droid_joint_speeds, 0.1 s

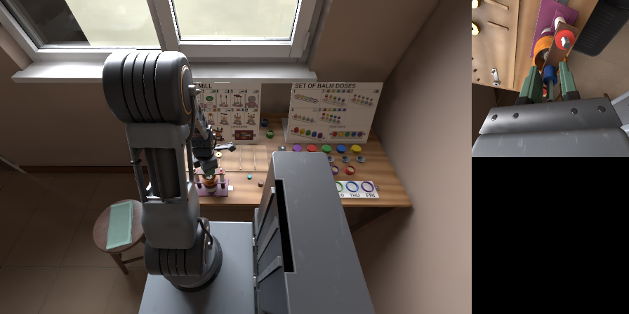R joints 90 21 135 -1 25 60, 58 -317 894, 0 0 -100, -51 86 0, 29. Torso joints 529. Base. Head -89 54. Camera -59 94 1547, 1 -58 -81, -100 -2 0

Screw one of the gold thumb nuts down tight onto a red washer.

[0.00, -0.20, 0.02, 0.01, 0.18, -0.01, 0.53, 0.000, 0.000, 0.000, 0.00, 0.00, 0.00]
